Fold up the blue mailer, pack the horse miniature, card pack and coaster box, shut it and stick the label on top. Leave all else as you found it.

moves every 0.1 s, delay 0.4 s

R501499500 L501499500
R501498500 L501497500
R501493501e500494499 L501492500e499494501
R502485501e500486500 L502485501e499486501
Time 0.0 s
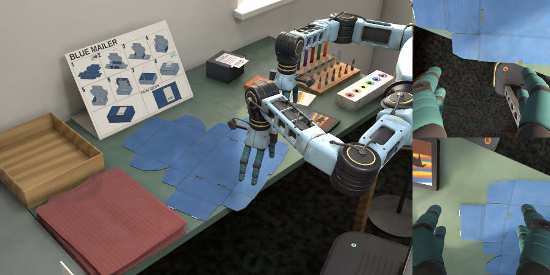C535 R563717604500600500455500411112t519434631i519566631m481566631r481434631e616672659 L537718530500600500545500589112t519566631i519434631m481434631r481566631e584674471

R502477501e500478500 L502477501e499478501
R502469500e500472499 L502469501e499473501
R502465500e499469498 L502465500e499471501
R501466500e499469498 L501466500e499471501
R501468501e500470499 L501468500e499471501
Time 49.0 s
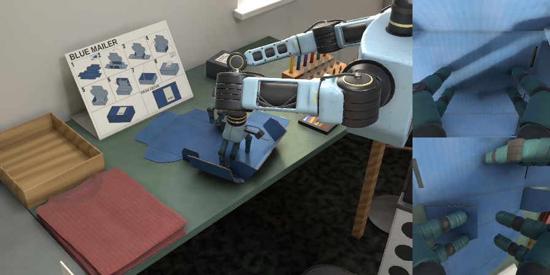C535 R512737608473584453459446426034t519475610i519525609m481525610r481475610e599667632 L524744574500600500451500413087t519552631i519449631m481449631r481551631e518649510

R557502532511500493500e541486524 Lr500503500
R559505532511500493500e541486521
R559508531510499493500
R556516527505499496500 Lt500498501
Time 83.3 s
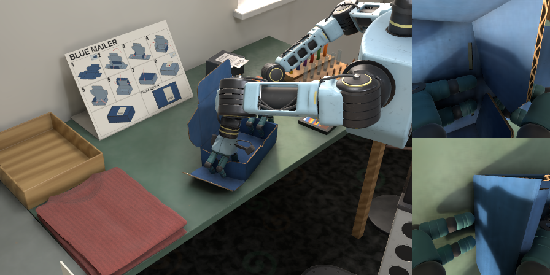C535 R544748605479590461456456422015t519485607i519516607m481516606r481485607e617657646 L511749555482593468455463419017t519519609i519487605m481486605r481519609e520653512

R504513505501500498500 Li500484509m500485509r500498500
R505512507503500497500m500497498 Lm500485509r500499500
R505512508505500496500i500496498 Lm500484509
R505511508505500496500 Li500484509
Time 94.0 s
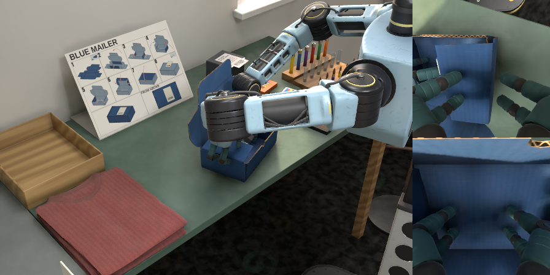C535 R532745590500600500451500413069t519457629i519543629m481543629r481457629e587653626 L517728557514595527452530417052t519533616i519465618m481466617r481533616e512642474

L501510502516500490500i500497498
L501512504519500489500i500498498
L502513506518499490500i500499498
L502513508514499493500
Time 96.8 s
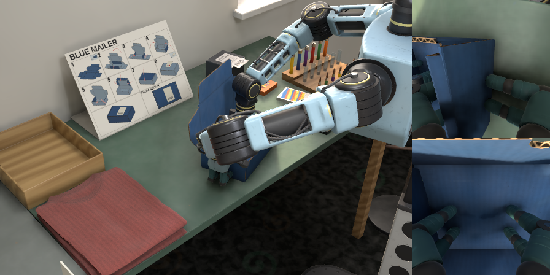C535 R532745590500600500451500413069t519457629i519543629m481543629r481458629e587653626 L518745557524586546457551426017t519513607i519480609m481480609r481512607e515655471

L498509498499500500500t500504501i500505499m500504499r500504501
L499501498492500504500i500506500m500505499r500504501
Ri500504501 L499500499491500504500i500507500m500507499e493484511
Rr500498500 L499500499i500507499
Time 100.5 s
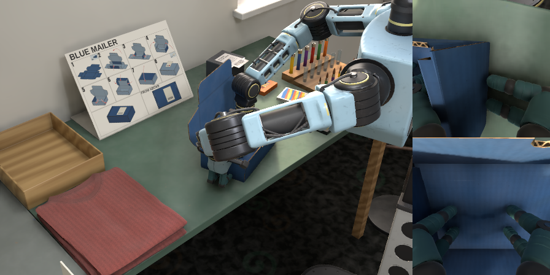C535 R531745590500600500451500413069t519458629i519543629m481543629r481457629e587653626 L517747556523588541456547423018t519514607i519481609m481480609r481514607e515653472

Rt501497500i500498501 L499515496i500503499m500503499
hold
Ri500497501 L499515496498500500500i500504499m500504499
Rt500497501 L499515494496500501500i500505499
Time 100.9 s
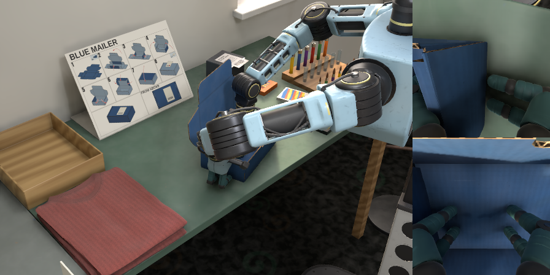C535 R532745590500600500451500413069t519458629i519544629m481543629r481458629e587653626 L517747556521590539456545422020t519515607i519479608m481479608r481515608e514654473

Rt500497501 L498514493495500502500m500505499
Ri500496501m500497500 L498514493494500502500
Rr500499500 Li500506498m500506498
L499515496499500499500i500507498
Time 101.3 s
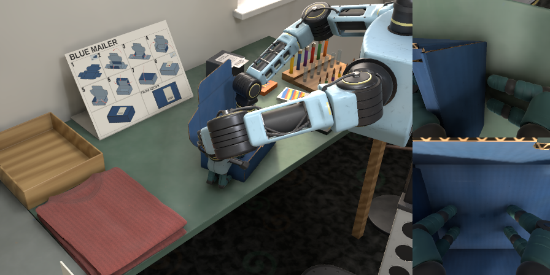C535 R532745590499600500451500413070t519458629i519544629m481543629r481458629e587653626 L517747556521590538455543422020t519515607i519479608m481479608r481515608e514654474

L500515497502500498500i500508497m500507497
Rm500497500 L501515499504500497500m500508497
Ri500496500 L501515499504499497500i500508497m500508497
Li500508497m500508497
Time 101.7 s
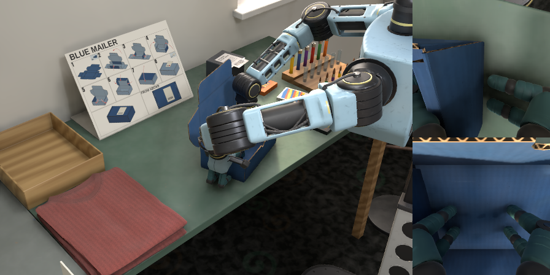C535 R532745590500600500451500413070t519457629i519544629m481543629r481458629e587653626 L516747555518592534454539420021t519515607i519478609m481478609r481515608e514652475

Ri500496500 Li500508497
L499515496m500507497
Rt500497501i500496501 Li500507497
hold
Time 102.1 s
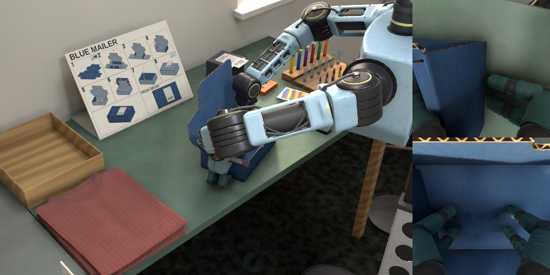C535 R532745590500600500451500413070t519457629i519543629m481543629r481457629e587653626 L517747556520590538455543422018t519515607i519480608m481481608r481515608e514653474

hold
Ri500495501 L499512496500500499500
L499509496501500498500
Rt501497500
L499512495
L499514495499500499500m500506497
Rm500499501r500500501 L498516494m500506497e501505503
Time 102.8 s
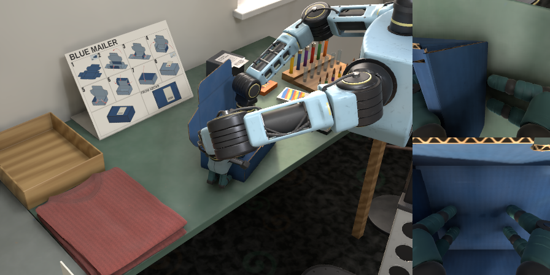C535 R532745590500600500451500413070t518457629i519543629m481542629r481457629e587653626 L517747556520590539456544422017t519515607i519482608m481481608r481515608e514654474

L498517494m500506496e501504503
L498517494499500500500i500505496
Ri500495500m500499500 L498516493498500500500m500505496
L498516492496500501500
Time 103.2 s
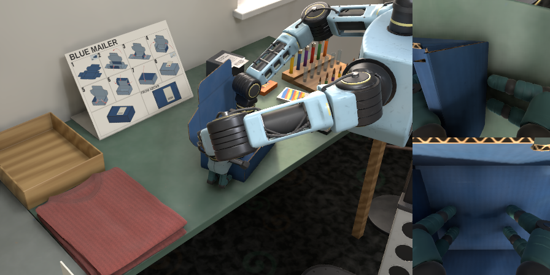C535 R532745590500600499451500413070t519457629i519543629m481542629r481457629e587653626 L517747556521590539456545422017t519515607i519482608m481482608r481515608e515654473

L497516491494500501500i500506497
Rt500498501i500494500 L497516491494500502500
Rr500499501 L497516492496500501500m500507496
L498516494499500499500m500508496
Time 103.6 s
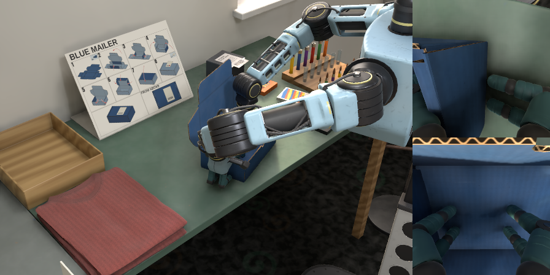C535 R532745590500600500451500413071t519457629i519544629m481543629r481458629e587653626 L517747556520590539456544422018t519515607i519481608m481481608r481515608e514653474

L499516496502500498500i500509496m500509496
L500516497504500497500
L500516497504500497500i500510496m500510496
Ri500494501
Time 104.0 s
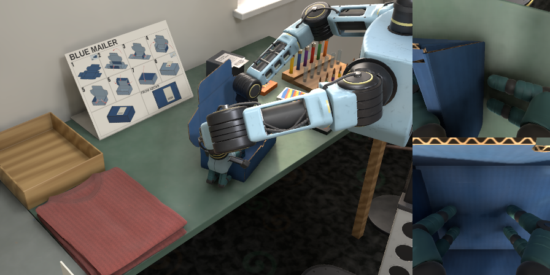C535 R532745590500600500451500413070t519457629i519543629m481543629r481458629e587653626 L516747555518592534455539420020t519515607i519479609m481479608r481515608e514652476

Rr500498500 Li500509496
Lm500508496
Rt500498500
hold
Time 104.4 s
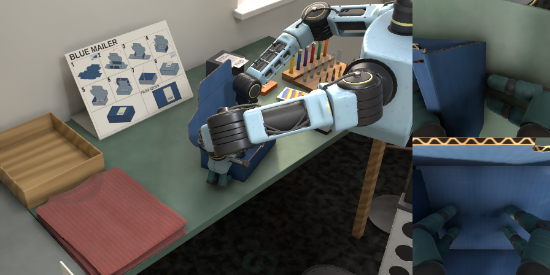C535 R532745590500600500451500413070t519457629i519543629m481543629r481457629e587653626 L517747556520590538455543421018t519515607i519481608m481481608r481515608e514653474

Lt500502500i500507496m500506496r500502500
L500513497t500503501i500506496r500503500
L502507500t500504502i500505497m500505497r500504501
L503504502499500499500
L503501503i500504498m500504498r500502501
Rm500500501 L503500503498500500500m500503498
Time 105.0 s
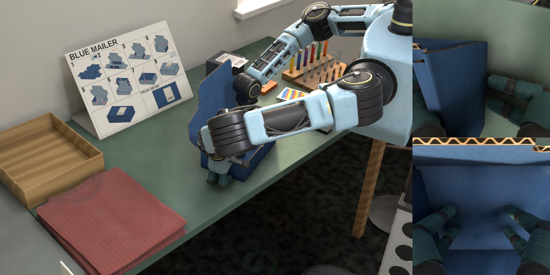C535 R532745590500600500451500413070t519457629i519543629m481543629r481457629e587653626 L517747556520590538455543422018t519515607i519482608m481482608r481515608e514653474

Rt500500501i500496501m500501501 Li500502499
Rt500501501 L502500501m500500499
Ri500497501m500502501r500501501 Li500499500m500499500
Rt500502501m500502501 Li500498501m500498501
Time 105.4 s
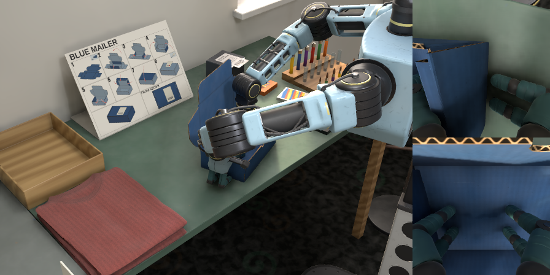C535 R532745589500600500451500413070t519455629i519542629m481541629r481456629e587653626 L517747556521590538456543421021t519519609i519482608m481482608r481519608e514653474

Ri500497501m500502501 Li500497501m500498501
Ri500497501m500503501 Lm500498501
Rt500502500r500501500 Li500498501m500498501
Li500498501
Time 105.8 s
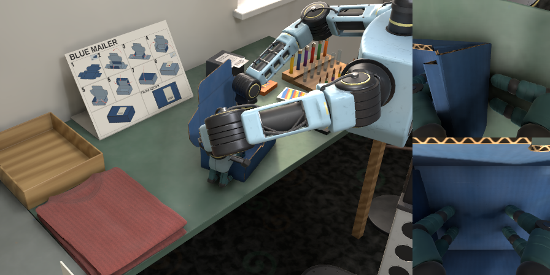C535 R532745589500600499451500413070t519455629i519542629m481541629r481456629e588653626 L518747556521591537456542421020t519519609i519484607m481483607r481519609e514652475

Lm500499501
Ri500497500m500503500 Li500499500
Li500499500m500499500
hold
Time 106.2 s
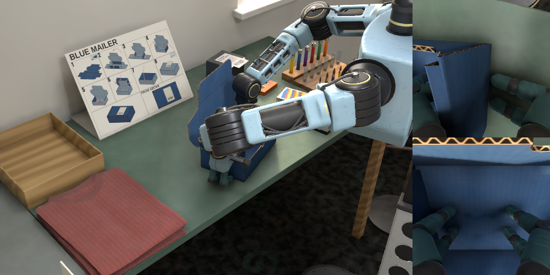C535 R532745590500600500451500413070t519456629i519542629m481542629r481457629e588653626 L518747556521591537456542421023t519519609i519480609m481480608r481519609e514652475

Rt500502501 L499502500
Ri500497501 L498502498501500500500
L497502496
L496503494502500499500i500501500m500501500
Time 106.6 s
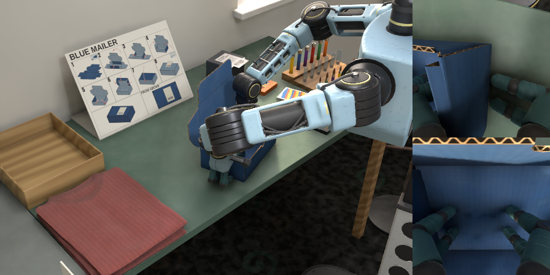C535 R532745590500600500451500413070t519457629i519543629m481542629r481457629e588653626 L518747556521591537456542421025t519519609i519478609m481478609r481519609e514652475

L497504494
R502512501r500500501 L497507495m500502500
L497509495i500502500
L497511495i500503499
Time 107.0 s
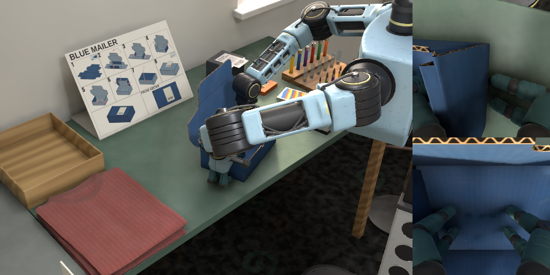C535 R532745590500600500451500413070t519457629i519543629m481543629r481457629e588653626 L518747556521591537456543421025t519519609i519478609m481478609r481519609e514653474

L497512495500500499500m500503499
L497512494498500500500
Ri500495501r500498501 L496511493497500501500i500504499m500504499
L496511492496500501500
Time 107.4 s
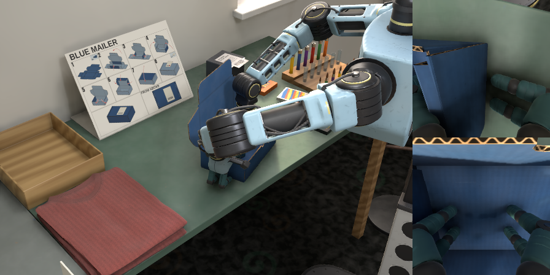C535 R532745590500600500451500413070t519458629i519544629m481544629r481458629e587653626 L517747556521590538455543421026t519519609i519477610m481477610r481519609e514653474

L497512493498500500500
Ri500494500m500500501 L498513495501500498500i500505499m500505499
Rt500499500r500497500 L499514497503500497500
Ri500493500 L500514498505500496500i500506498e503510496
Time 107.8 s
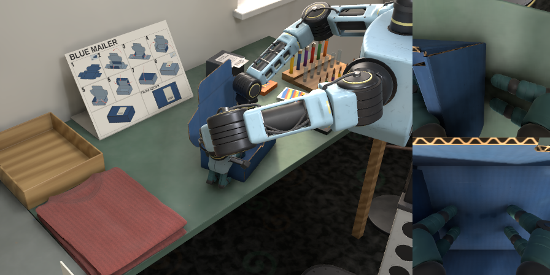C535 R532745590500600500451500413070t519458629i519544629m481544629r481459629e587653626 L517748555519592535455540420026t519519609i519477609m481477609r481519609e514653475

Rr500496500 L500515499505500496500m500506498e503510497
L500515499
Rm500499500 L500516499504500497500
Rm500499500 L500516499503500497500i500505499
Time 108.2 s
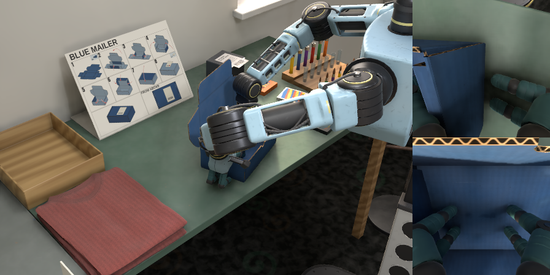C535 R532745590500600500451500413070t519458629i519544629m481544629r481458629e587653626 L517748555519592535454539420026t519519609i519477610m481478610r481519609e514652475

Rm500499500 L500516499503500497500
Rt501500501m500500501
Rm500500501 Lm500503499
Ri500496501r500497501 Li500503499
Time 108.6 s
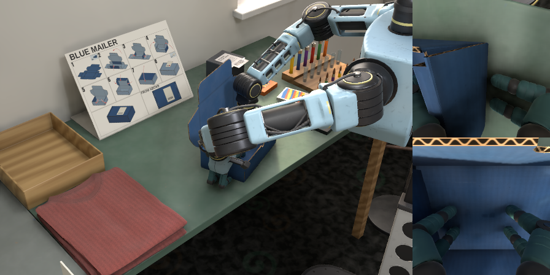C535 R532745590499600500451500413069t518457629i519542629m481543629r481458629e587653626 L517748556520590538455543422024t519519609i519479609m481480609r481519609e514653475

Rm500501500 Lm500502499
Rr500497501 Li500502500m500502500
Lm500501500
hold
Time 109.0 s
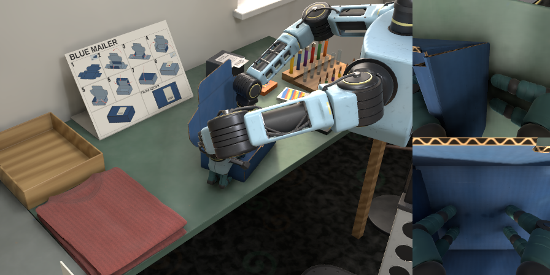C535 R532745590500600500451500413069t519457629i519542629m481543629r481457629e587653626 L517748556521589540456545422023t519519609i519480608m481480609r481519609e514654474

Rt500500501 Li500502500
Ri500497501 L500513497m500501500
L500507498499500499500i500501500
Rr500497500 L500501498498500500500m500501500
Rm500500501 L500495499497500500500
Rm500501500 L501493499498500500500t500495500i500501500m500501500r500496500
Ri500498501m500501500 L501493500i500501500m500501500
Rt500501500m500501500 Li500500499m500500499r500495501
Ri500499501 L500498501500500500500t500495500i500500499m500500499r500495500
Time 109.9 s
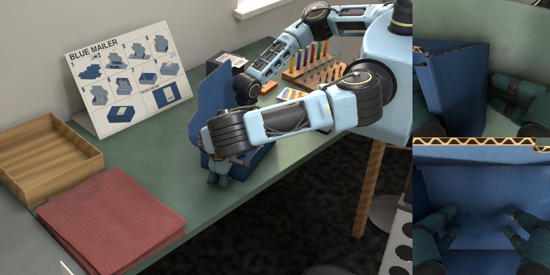C535 R532745590500600500451500413069t519457629i519542629m481543629r481457629e587653626 L517747556521590539456544422023t519519609i519480609m481480609r481519609e514653474

Lr500495500
Ri500500501r500499500 Lt500495501i500501500m500501500r500495500
Rt500502500 Lt500495501i500501500m500501500r500495501
Ri500501501m500502500 Lt500495500r500495500
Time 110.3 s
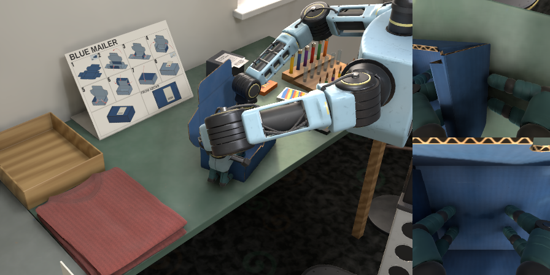C535 R532745589501600500451500413069t519456629i519541629m481542629r481456629e587653626 L518746556521591537456542421019t519515609i519480610m481479610r481516609e514652474

Rm500502501 Lt500501500r500495500
Rt500502501i500501501r500499501 Lt500497498i500505498m500505498r500497498
Lt500493494i500513492m500513492r500491492
Ri500502501r500500501 Lt500488490i500518486m500518486r500485485
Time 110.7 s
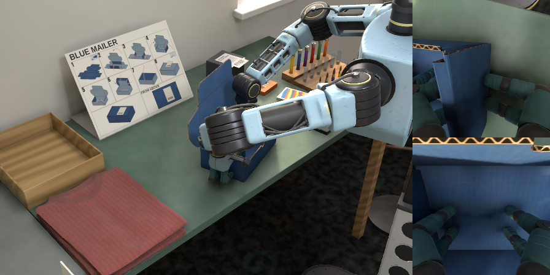C535 R532745589500600499451500413069t519456629i519541629m481542629r481456629e588653626 L518745556521591537456542421015t519509610i519479610m481479610r481510609e514651474

Rt500503501 L501501502t500489490i500517487m500517487r500484484
L501502502i500515488m500515488r500485485
Ri500503501 L501504502r500485486
Rm500502501 L501507502
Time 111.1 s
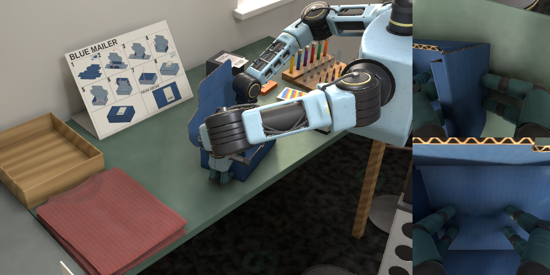C535 R532745590500600499451500413069t519456629i519541629m481542629r481456629e588653626 L517746555521591537456542421009t519507609i519482608m481482608r481507609e514651474

L501509502t500490492
Ri500503501 L501511502
Rm500502500 L501512502
hold
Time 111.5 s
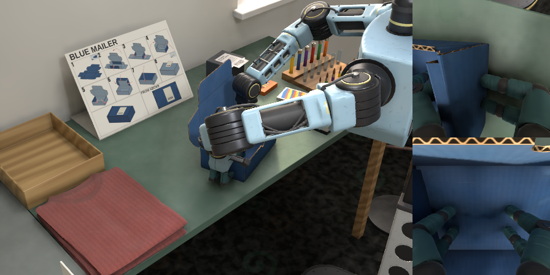C535 R532745590500600500451500413069t519457629i519542629m481543629r481457629e588653626 L517746555520591536455541421007t519507607i519484608m481483608r481506607e514652474

hold
hold
Ri500503500 Lr500487490
Rt500502500
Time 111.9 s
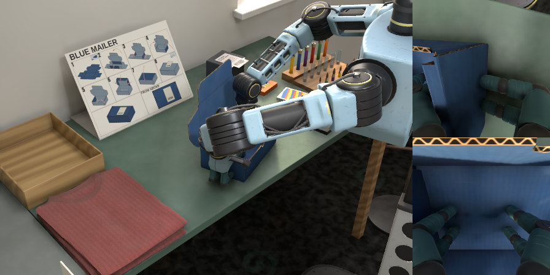C535 R532745590500600500451500413069t519457629i519542629m481543629r481457629e588653626 L517747555520591536455541421007t519506606i519483607m481483607r481506606e514652475

Ri500504500
Ri500504501
hold
L501511502
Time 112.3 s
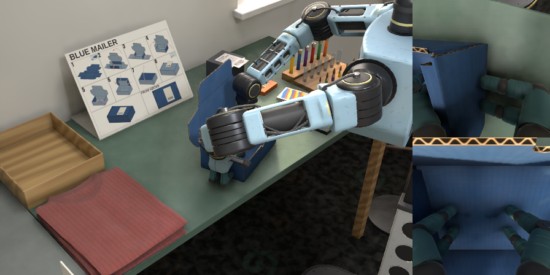C535 R532745590500600500451500413069t519457629i519542629m481543629r481457629e588653626 L517747555520591536455542421006t519505605i519483607m481483607r481505605e514652475

Rt499502500m500501500 L500512501
L500514500
L499515499
L499515499
Rt500501501
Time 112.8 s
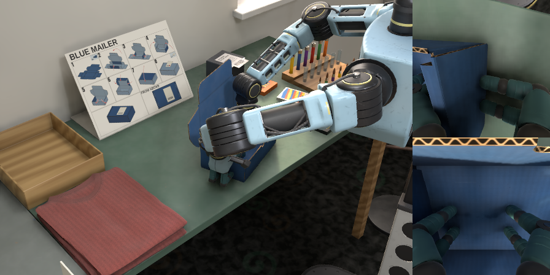C535 R532745590500600500451500413069t519458629i519543629m481543629r481457629e588653626 L517747555520591536455542421006t519505605i519483607m481483607r481505605e514652475

Rm500500501 Lt500496498i500509495m500509495r500494496
Rt500500501 L499515499t500501500i500501500m500501500r500501500
Rm500499501 L499514498t500503501i500498500m500498500r500503501
Rm500499500r500498500 L498514498t500505501i500497500m500497500r500505501
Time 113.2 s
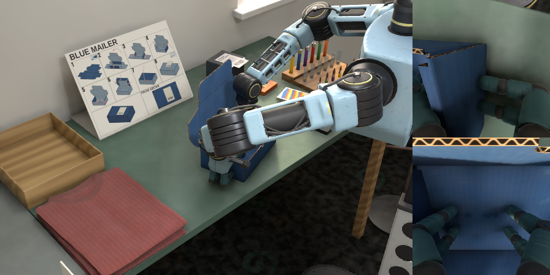C535 R532745590500600500451500413069t518458629i519543629m481544629r481458629e588653626 L517747555520591537455542421006t519504604i519482607m481482607r481504604e514653474

Rt500499501 L498513497t500505501i500497500m500497500r500505501
Rr500497501 L498512496
L498512496
Rm500498501
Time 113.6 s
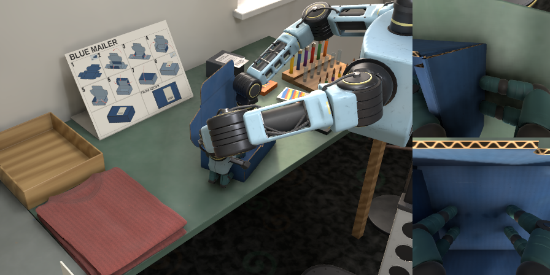C535 R532745590500600500451500413069t518458629i519543629m481544629r481458629e588653626 L517748555520591537455542421010t519506604i519480607m481480607r481506604e514653475

Rt501499500m500498500r500497500
Rt501498500
hold
Rr500496500 Li500502500
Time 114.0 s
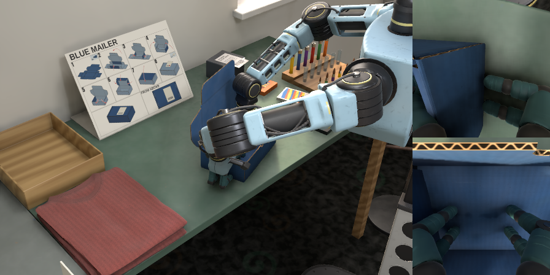C535 R532745590500600500451500413069t518458629i519543629m481544629r481458629e587653626 L517748555519591537455542421018t519511605i519477607m481477607r481510604e514653474

Rm500498500 Lm500501500
hold
Rt500498501 Lm500502500
L499510498501500498500t500509502i500499504m500498504r500510503
L500506500503500497500t500510503i500497505m500497505r500511504
Rt501497501r500496501 L501500501502500497500t500512503i500495507m500494507r500513504e500499498
L501493501499500499500i500496506m500495506
L501483502495500501500i500497504m500496505
L501473502492500504500t500502501r500503501
